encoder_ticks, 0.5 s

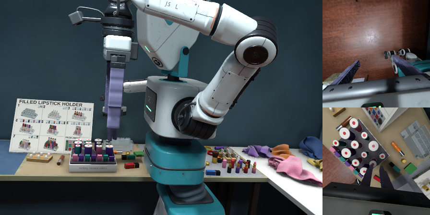R joints 81 117 -89 124 90 -81 56, 228 -508 917, 2 1 -100, -75 -66 -2, 25. L joints 13 136 9 100 140 -102 14, 306 398 1242, 0 0 -100, 0 -100 0, 128. Torso joints 375. Base. Camera 354 1068 1390, -22 -96 -18, -97 21 9
2975,3383,1030,3460,3067,1126,2682,25,2192,3598,2153,3180,3640,892,2203,128,375,0,0,2048

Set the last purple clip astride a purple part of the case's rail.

2975,3386,1030,3460,3067,1127,2678,25,2192,3599,2154,3181,3641,892,2204,128,375,0,0,1972
